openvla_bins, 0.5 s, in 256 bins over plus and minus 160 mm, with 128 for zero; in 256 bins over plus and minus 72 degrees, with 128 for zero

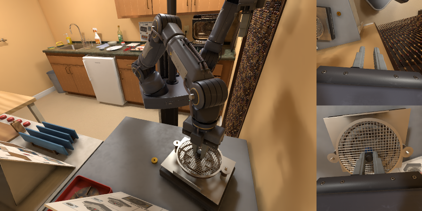R 137 155 480, 6 83 56, 77 32 -56, 16. L 322 -276 548, 7 83 55, 63 -47 62, 20. Base. Camera 539, -6 -83 -56

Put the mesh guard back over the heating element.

129 127 130 128 128 128 1 128 128 128 128 128 128 45 128 128 128
